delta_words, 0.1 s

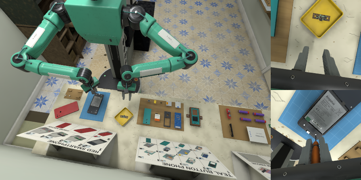R -310 868 467, 1 100 1, -76 1 -65, 15. L -71 832 396, -6 94 -33, -99 0 16, 31. Base. Camera 1751, -1 88 48, 100 2 0

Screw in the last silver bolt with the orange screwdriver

R left 1 down 15 cw 30 close 15 L near 1 tipaway 0 B500500500
